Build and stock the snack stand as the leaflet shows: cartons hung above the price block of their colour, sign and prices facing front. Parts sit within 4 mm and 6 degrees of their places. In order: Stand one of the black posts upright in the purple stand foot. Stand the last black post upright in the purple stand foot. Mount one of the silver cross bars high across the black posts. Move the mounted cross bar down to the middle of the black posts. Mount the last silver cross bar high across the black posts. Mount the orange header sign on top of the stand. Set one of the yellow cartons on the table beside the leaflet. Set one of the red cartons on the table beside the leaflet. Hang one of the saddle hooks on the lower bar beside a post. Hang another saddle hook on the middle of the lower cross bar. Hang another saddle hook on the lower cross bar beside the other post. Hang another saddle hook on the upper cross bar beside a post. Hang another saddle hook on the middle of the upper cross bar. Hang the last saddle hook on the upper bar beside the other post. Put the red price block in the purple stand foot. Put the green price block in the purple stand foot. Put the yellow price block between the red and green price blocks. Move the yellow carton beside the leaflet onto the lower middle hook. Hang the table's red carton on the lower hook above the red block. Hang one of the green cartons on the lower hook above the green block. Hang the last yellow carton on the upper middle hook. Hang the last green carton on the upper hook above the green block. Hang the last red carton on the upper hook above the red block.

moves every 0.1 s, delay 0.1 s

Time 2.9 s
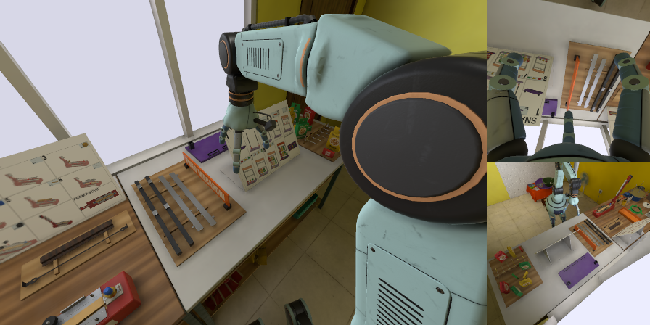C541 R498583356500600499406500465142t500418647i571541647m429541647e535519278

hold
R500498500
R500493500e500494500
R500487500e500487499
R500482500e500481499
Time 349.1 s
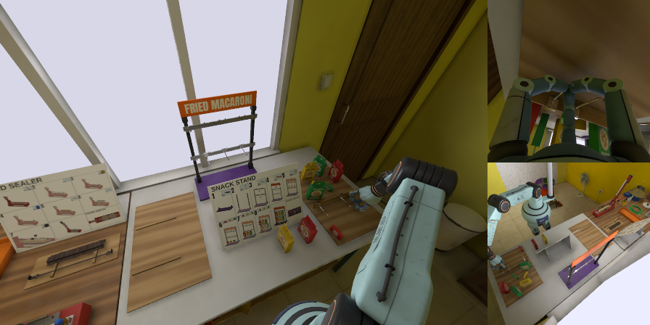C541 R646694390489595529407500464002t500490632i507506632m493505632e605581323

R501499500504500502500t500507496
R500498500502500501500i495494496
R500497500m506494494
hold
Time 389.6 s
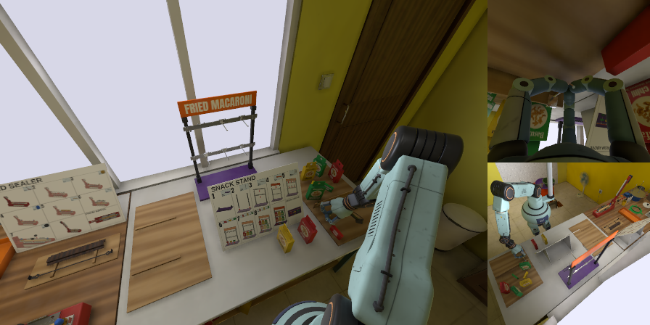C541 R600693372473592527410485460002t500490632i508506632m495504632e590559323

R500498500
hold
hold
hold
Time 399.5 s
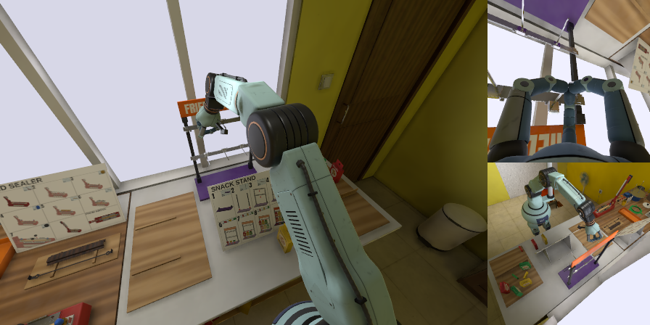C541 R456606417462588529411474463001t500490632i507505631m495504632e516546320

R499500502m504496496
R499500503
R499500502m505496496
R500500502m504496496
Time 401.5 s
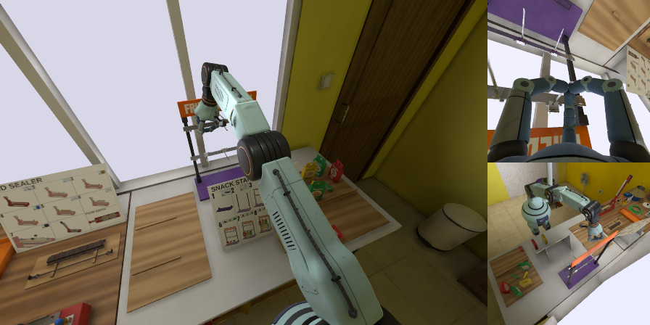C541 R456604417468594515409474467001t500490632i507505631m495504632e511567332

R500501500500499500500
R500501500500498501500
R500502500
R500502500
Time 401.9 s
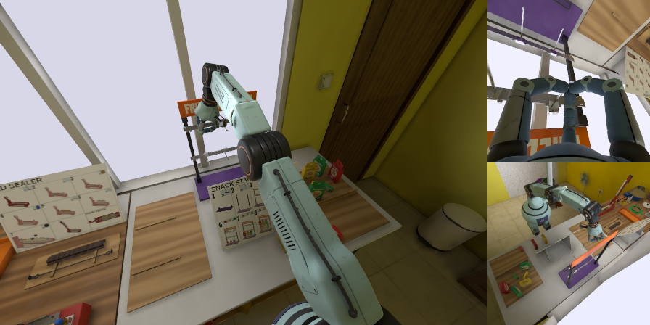C541 R456604417467593514410474466001t500490632i507505631m495504632e511567332

R500502500499500500500
R499502500
R500503501
R500502500
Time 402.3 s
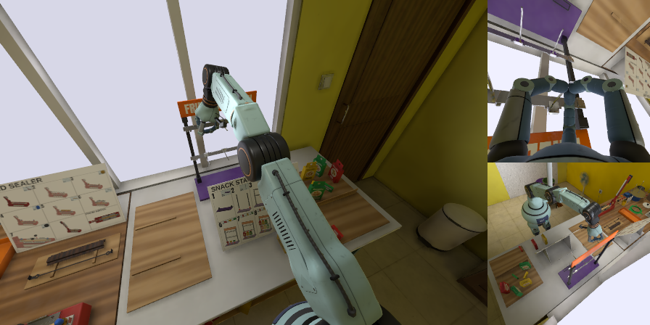C541 R456605417467594513410473466001t500490632i507505631m495504632e511569332

R500503500
hold
R500503500499500499500t500504498
hold
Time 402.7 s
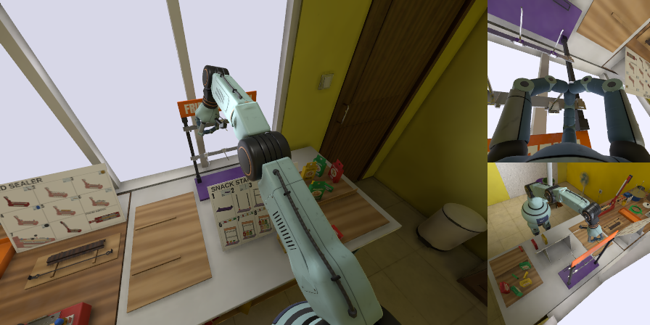C541 R456606417467594513410473466001t500490632i507505631m495504632e511568332

Rm505496496
Rt500502499i498498499m503497498
hold
Ri498498498
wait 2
Rm502497498
R500500501t500499500i501500500m498500499
Rt500496500i504502501m494502500
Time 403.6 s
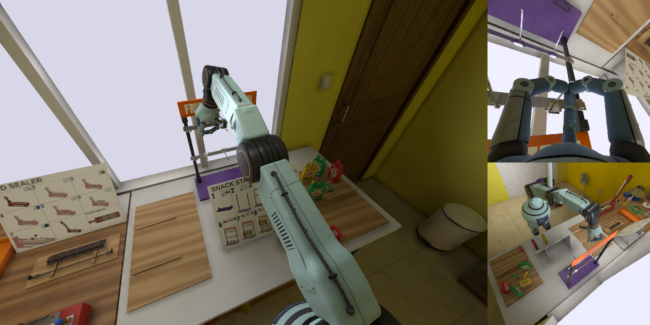C541 R456606417468594512410474466001t500490632i507505631m495505632e510571333

R500500500t500495501i505503502m492503501
R500499500t500495501i505502501m493503501
Rt500498501i503501501m496502501
hold
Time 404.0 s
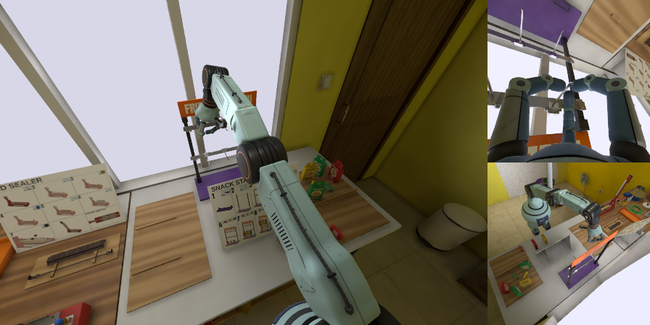C541 R456606417468594512410474466012t500485632i512507632m488507632e510573334

hold
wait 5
R501498499
R502495498e502488496
R504491496e505475491
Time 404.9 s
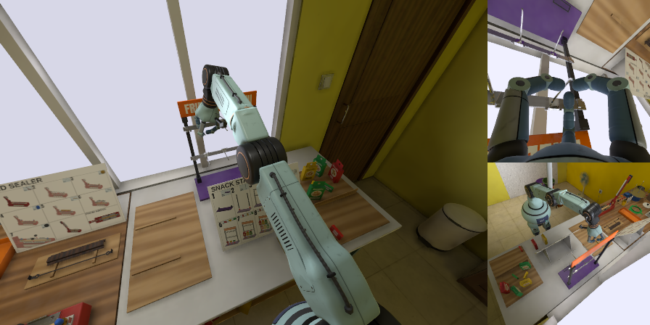C541 R456605417468594512410474466014t500485633i513507633m487508633e510573334

R507487493
R508488490
R508490488
R509493485
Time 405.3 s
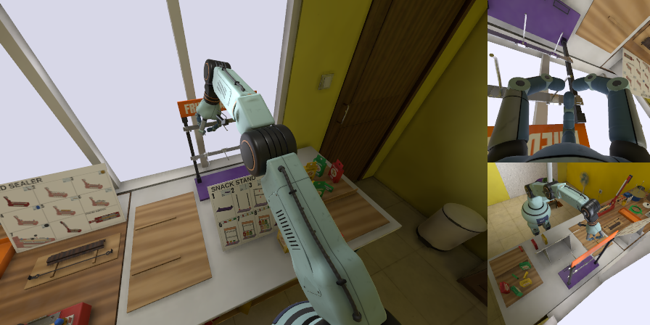C541 R459601414468594512410473466014t500485633i513507633m487508633e513560329

R512496483
R511498486
R507499491
R503500496
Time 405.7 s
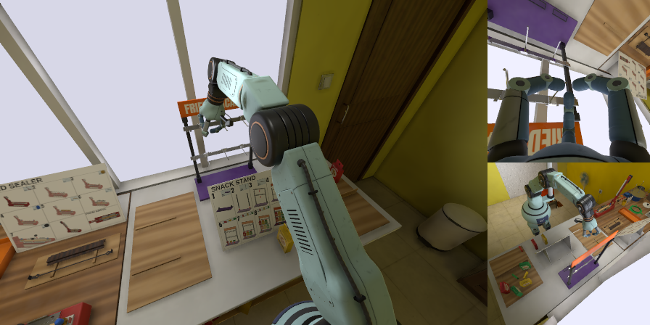C541 R463599408468594513410473466014t500485633i513507633m487508633e517546321

hold
hold
hold
Rt500497502i502501502m498501502
Rt500483511i515508511m486508511
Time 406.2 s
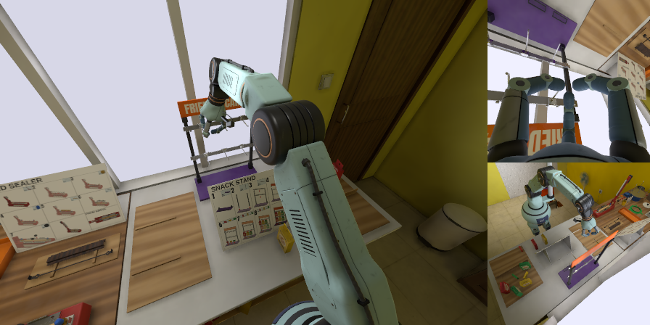C541 R464599407468594512410474466014t500485633i513507633m487508633e518544319

Rt500460517i536521517m465520517
Rt500448511i546527512m455526512
Rt500456503i540524503m460523503
Rt500471497i527516497m473516497
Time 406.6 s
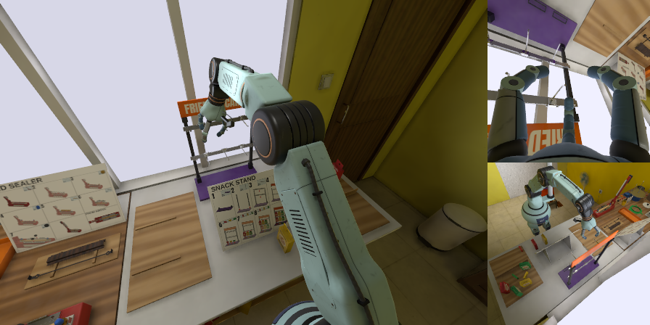C541 R464599407468594512410474466087t500447650i544525650m456525650e518544319

Rm486508497
hold
hold
R507497501500503500500t500512500i490494500m510494500
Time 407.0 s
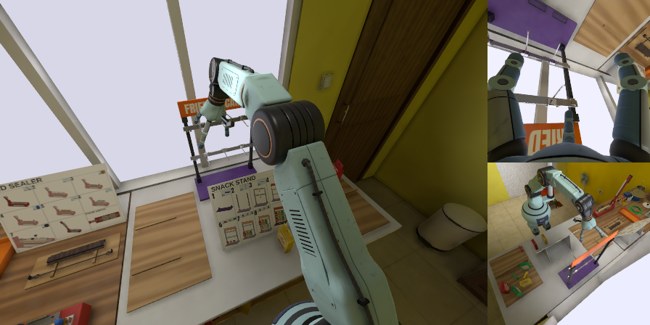C541 R464599407468594512410474466142t500419647i571541647m430541647e518544319

R517494501499507500500t500513500m510494500
R535490500498515499500t500511499i492495499m509495499
R550488499496523499500t500506499i492495499m508495499
R560490498495528499500t500505500i491495500m509495500
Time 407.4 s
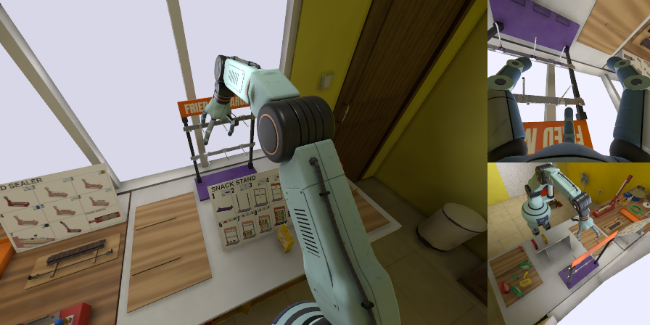C541 R472597407470594515406474478123t500431647i561535647m440535647e522540317

R562497496494531499500t500505500i490494500m510494500
R560504494494531499500t500506500i490494500m510494500
R559509493494532498500t500507500i491495500m510494500
R557514491494532498500t500507500i492495500m504498500
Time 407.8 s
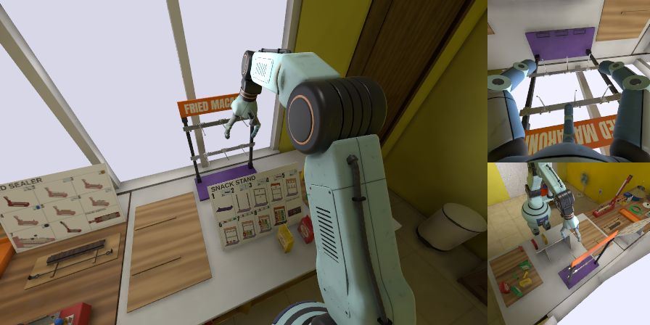C541 R498595406478596519406474522101t500438647i550529647m451528647e532531310

R554518490494532499500t500508500i496498500m504498500
R554522488494532500500t500508500i497498500m503498500
R552525487495532499500t500498500m502499500
R551528485495532499500t500501500i492495499m508495499
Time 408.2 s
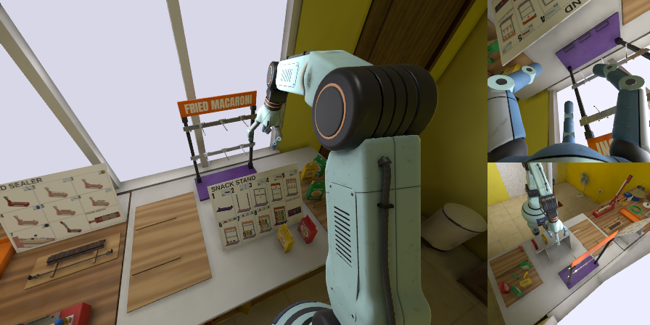C541 R522603401488598518428479566085t500448647i543525647m457525647e539526305

R551531483495532499500i499500500m501499500
R550533482496532500500t500507499i495497499m505497499
R548533481496532500500t500504500i503502500m497502500
R548535478496532499500t500503500
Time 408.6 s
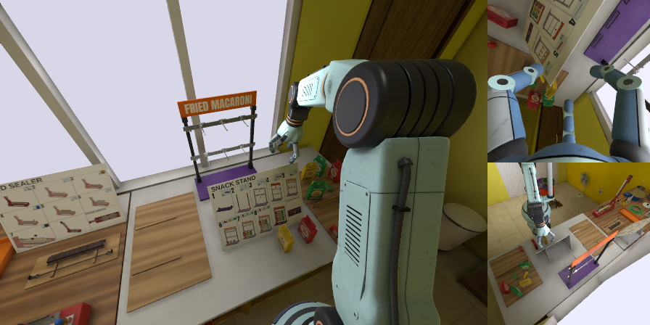C541 R544616394496599515467484593078t500449647i539523647m461522646e545525303

R546536477496531499500
R544536475497531499500
R544536473497531499500
R542536472497531500500
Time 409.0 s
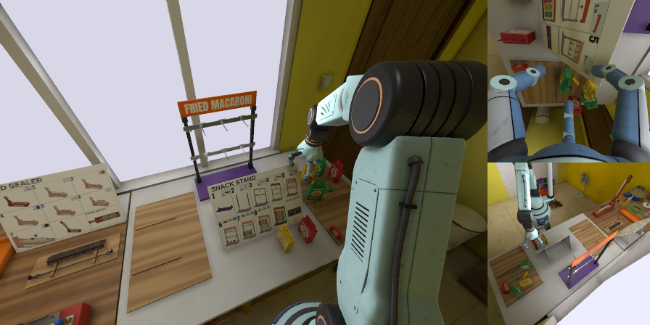C541 R565631384503599510513489599079t500452647i541524646m459524646e551525303

R541538470497531500500
R540538469497530499500
R539538467497530499500
R536538466497530499500
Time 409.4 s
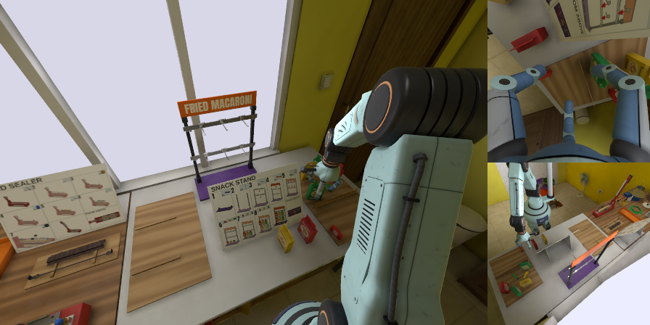C541 R583648371506600504556494583080t500452647i541524646m458524646e558528306

R533539465497528499500
R528541464496525500500
R523543466495522500500
R514543475495515500500
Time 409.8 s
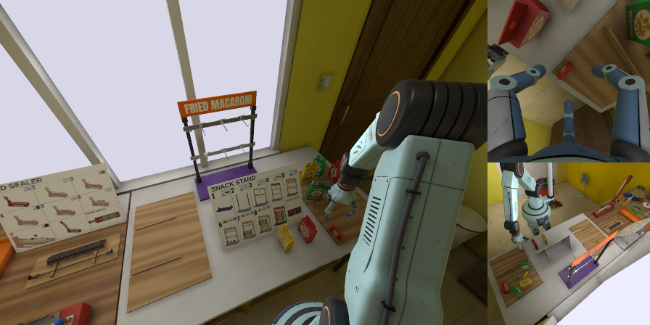C541 R597665355506600496585497553080t500452647i541524646m458524646e568533311

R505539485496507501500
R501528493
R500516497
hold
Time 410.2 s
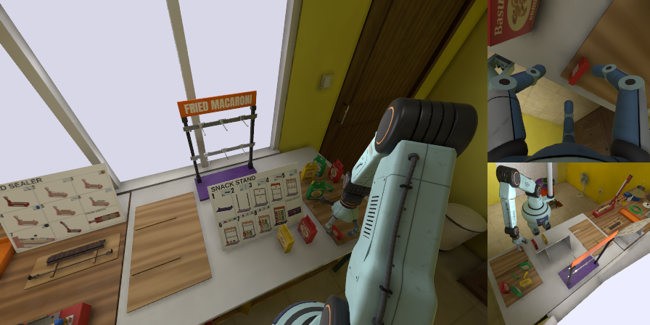C541 R600681347503599489592501540080t500452647i541524646m458524646e575543318

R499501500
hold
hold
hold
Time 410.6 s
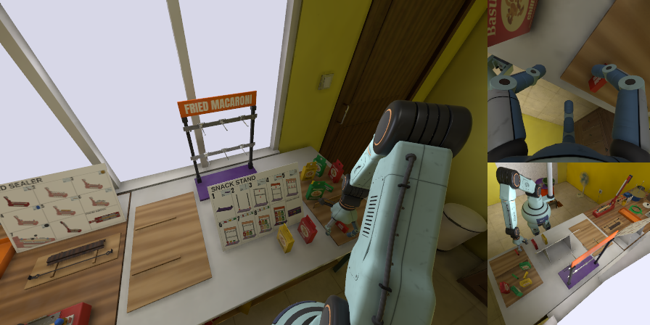C541 R600682347504599490592501540080t500452647i541524646m458524646e575544319

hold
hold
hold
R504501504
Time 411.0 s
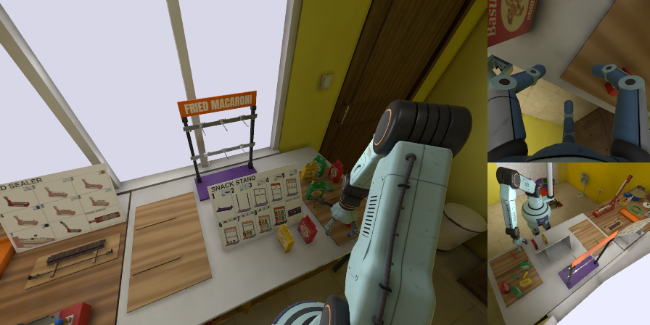C541 R600682347504599490592501540080t500452647i541524646m458524646e575544319

R511501510500499500500
R521501518501497500500
R529501525501496500500
R525501521
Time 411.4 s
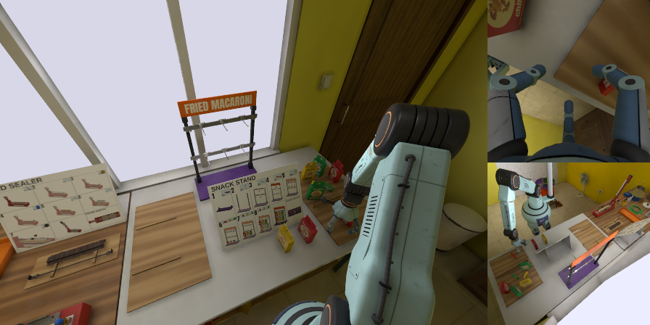C541 R605683352504599490591500542080t500452647i541524646m458524646e578546320

R516500513500498500500
R507499505
hold
hold
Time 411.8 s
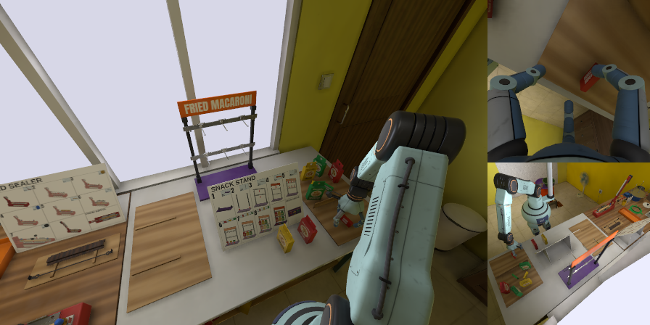C541 R613683358504599490589501545080t500452647i541524646m458524646e581550321

hold
hold
R505500504
R509500509
R511501510501499500500
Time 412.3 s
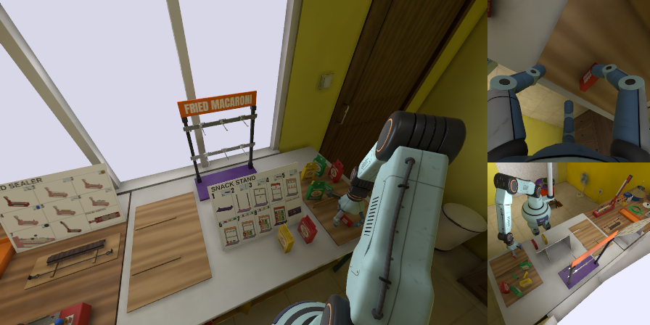C541 R613683359504599491589500545080t500452647i541524646m458524646e582550322

R511500510
R507500506
hold
hold
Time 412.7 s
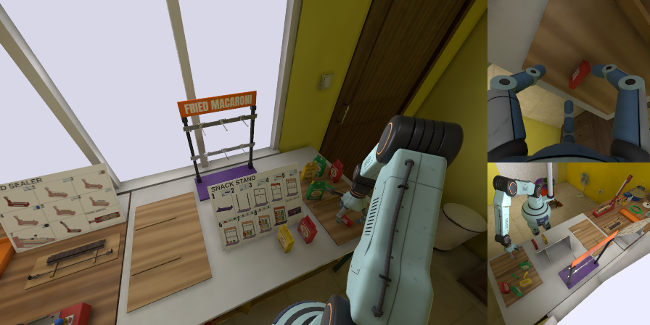C541 R617683362504600492589500546080t500452647i541524646m458524646e584553323

hold
hold
R500502500
R500505500
R500510500
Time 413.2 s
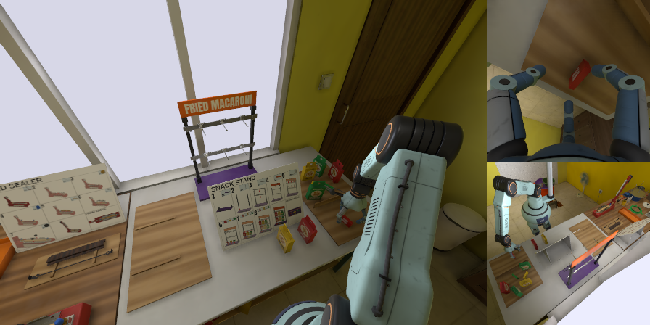C541 R617683362504600492589500546080t500452647i541524646m458524646e584553323

R500514501
R500516501
R500516500
R500512500
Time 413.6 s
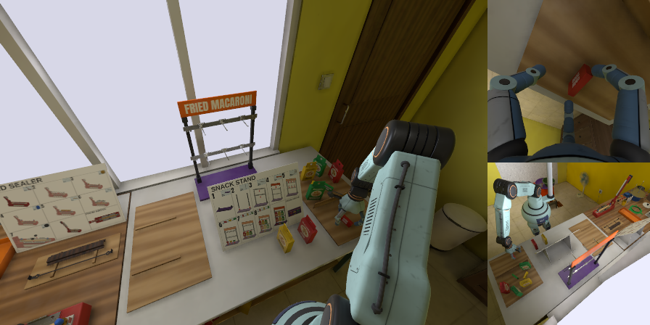C541 R618689362504600491589500546080t500452647i541524646m458524646e585557325

R500507500
R500503500
hold
hold
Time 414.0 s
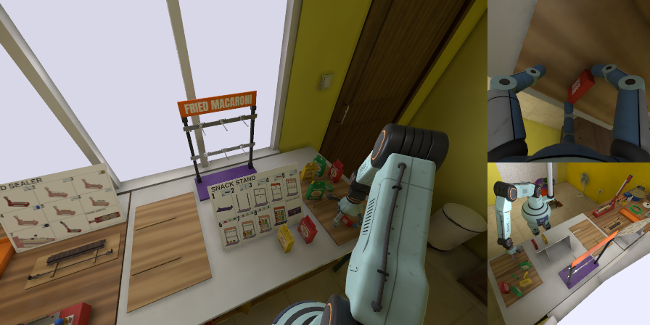C541 R618692362504600492589500546080t500452647i541524646m458524646e586559326

hold
Ri494496500m506497500
hold
Ri494496500m506497500
Ri494497500m505497500
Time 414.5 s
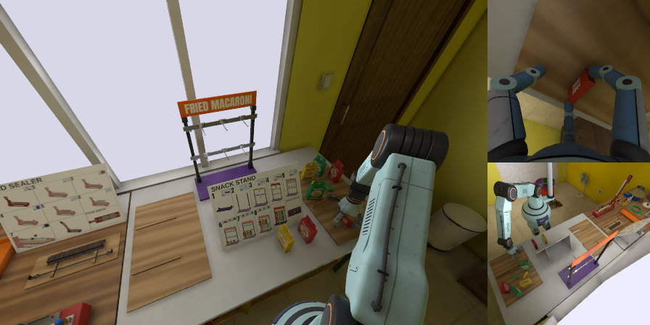C541 R618692362504600492589500546073t500452647i537521647m463522646e586559326

Ri494498500m505497501
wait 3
Rm505499499
hold
hold
R500496500
R500491500
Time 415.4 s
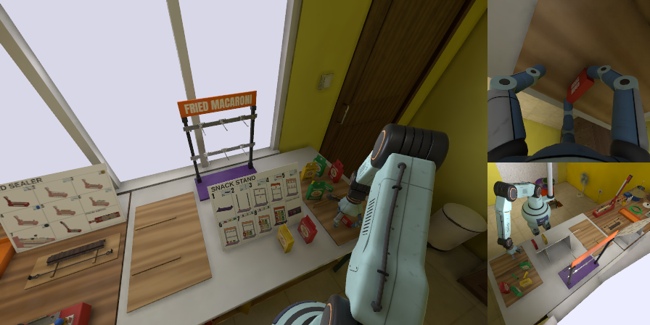C541 R618692362504600492589500546071t500452647i536520647m463520647e586559326

R500482501
R500473503501499499500
R500461511503498498500
R500452520505496497500
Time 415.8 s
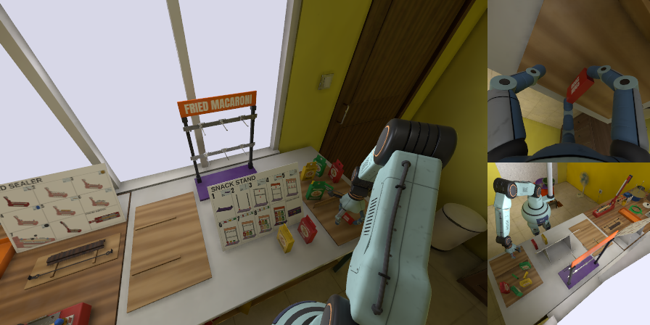C541 R618685363505600493589499546071t500452647i536520647m463520647e584554323

R496446528507494496500
R491445530507492495500
R486445531507491495500
R481445530508490496500
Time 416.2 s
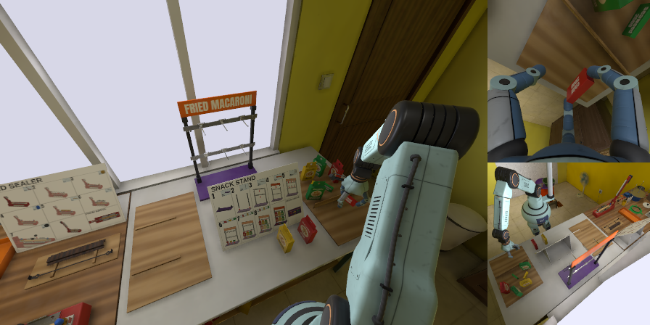C541 R616663374511599503584489553071t500452647i536520647m463520647e576542317

R477447528507489496500
R473448527507488496500
R467450525507488497500
R463452523506488497500
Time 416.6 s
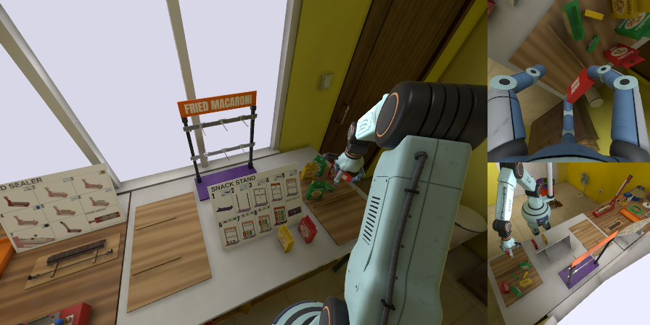C541 R607639387516597516573478564071t500452647i536520647m463520647e566532310

R459454521506487498500
R455457519506486498500
R452461517505486498500
R448464516505485499500
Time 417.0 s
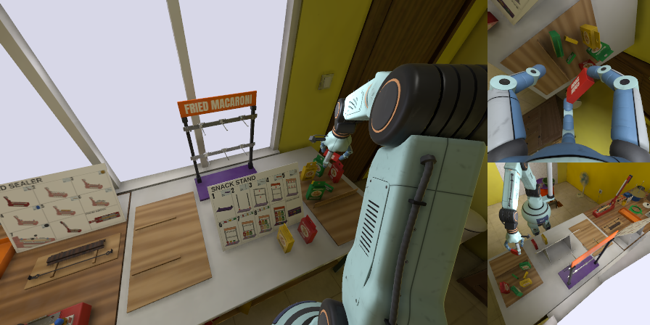C541 R589619396516595528559469575071t500452647i536520647m463520647e556525303

R444469513504484500500
R442474510504484500500
R440480509503484500500
R438486507502484500500
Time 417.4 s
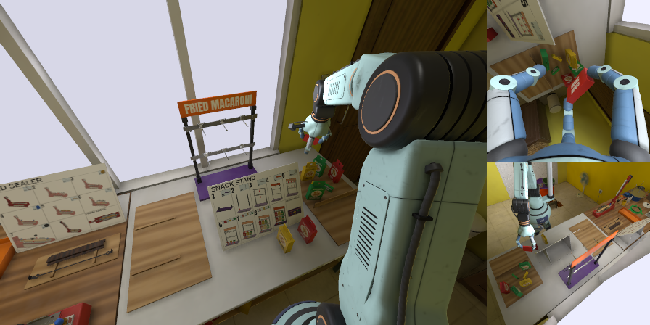C541 R565606402510592537540462584071t500452647i536520647m463520647e549522297

R436492505501484500500
R435498503500483500500
R435506502500484501500
R436512501499485501500
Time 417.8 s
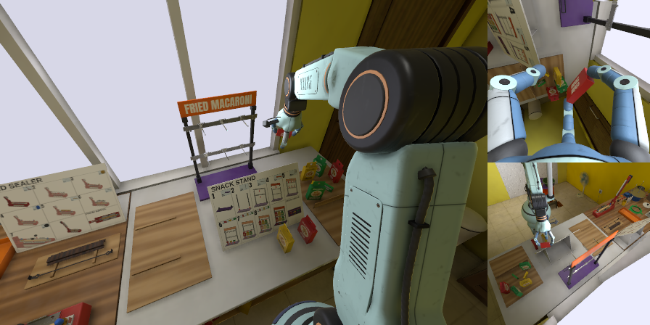C541 R538601405502592540518461590071t500452647i536520647m463520647e542521296

R439518499498485500500
R441523497498486500500
R442529496497487500500
R445534496497488500500
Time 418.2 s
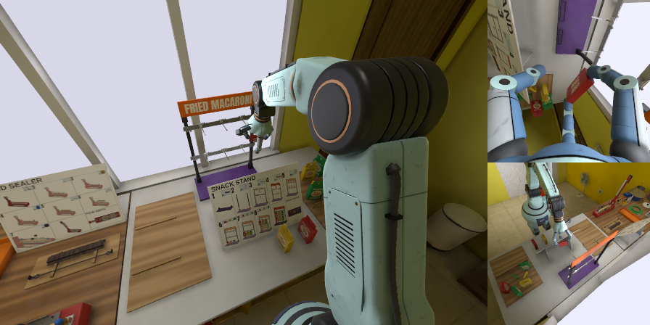C541 R510609404494593537498463593071t500452647i536520647m463520647e534524301

R448540496497489499500
R452543495497490499500
R456548494496491498500
R459551494497492498500
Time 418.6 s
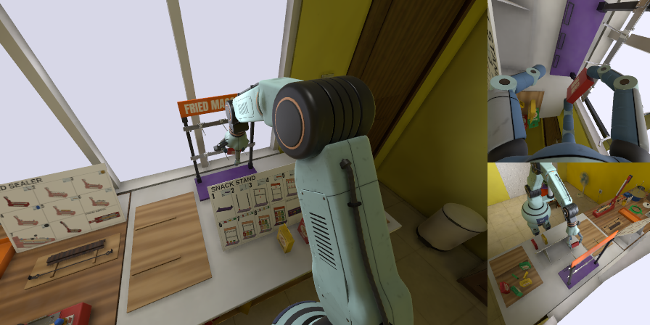C541 R488625402490595531482468593071t500452647i536520647m463520647e524532309

R464554495497493498500
R469556495497493497500
R474559497498494497500
R478561499499496497500
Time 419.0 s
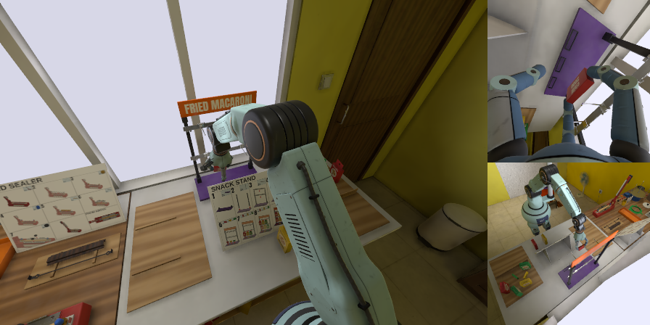C541 R472649400491597525470474592071t500452647i536520647m463520647e513545318

R483562502499497497500
R488561505499498497500
R493550507
R496537508
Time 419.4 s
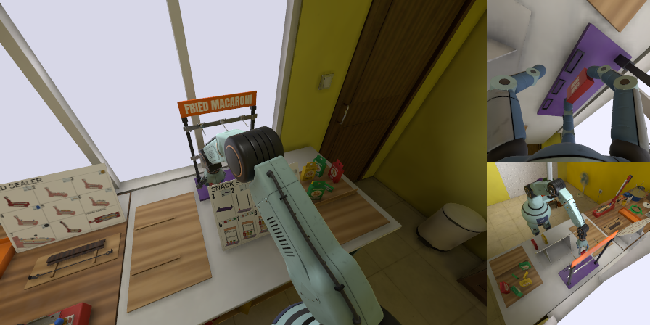C541 R464675400495598522464478591071t500452647i536520647m463520647e504564326

R498522506501500500500
R499511503
R499504501
hold
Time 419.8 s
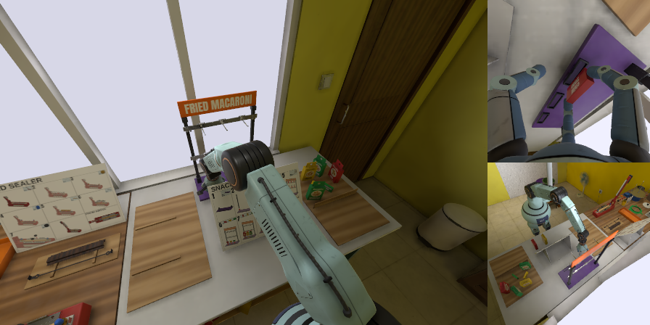C541 R463686403496597522464478591071t500452647i536520647m463520647e501573329

hold
hold
hold
R500503500499499501500
R500506500498498502500
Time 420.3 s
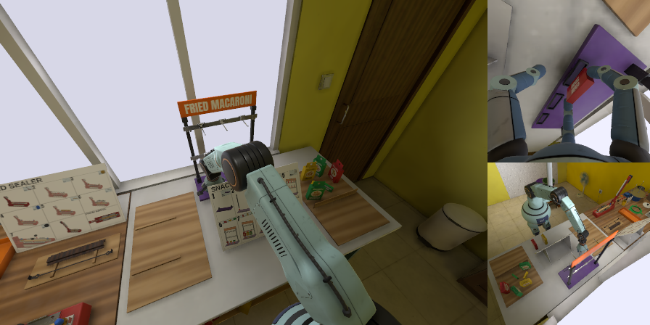C541 R463687403496597522464478591071t500452647i536520647m463520647e501573330

R500507500
R500505500
R501503499
R503502499
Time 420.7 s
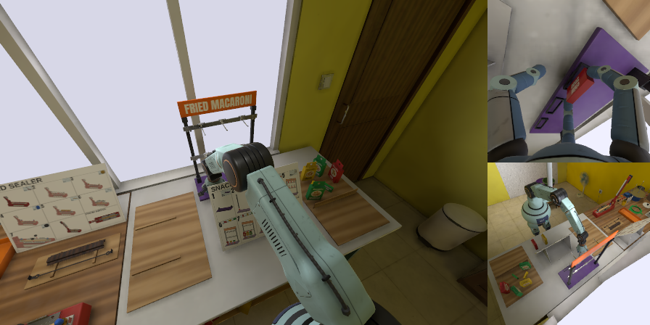C541 R462689403494598520463479590071t500452647i536520647m463520647e502575330

R503501500498500499500
R502500501496500497500
R499500502493501495500
R498500503492501493500
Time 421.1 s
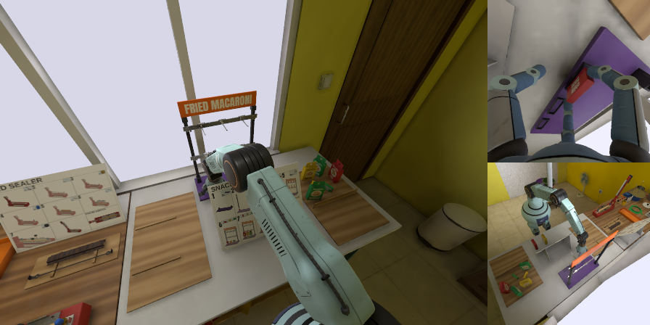C541 R463690403495598518462482591071t500452647i537520647m464520647e502577331

R497501503492500493500
R497502503494500493500
R497502502
R498501500499500498500
